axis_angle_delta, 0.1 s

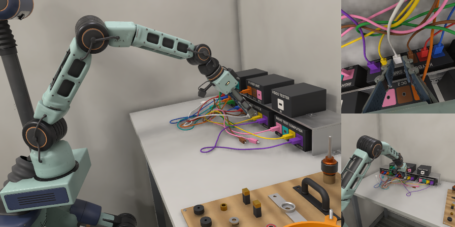R 724 118 56, 57 13 -81, -21 98 0, 25. Base. Camera 464 -976 444, -2 95 -32, 99 -3 -14

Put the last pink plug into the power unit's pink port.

position: -2.2 -0.6 3.4; rotation: 0.00 0.00 -1.00 1.0
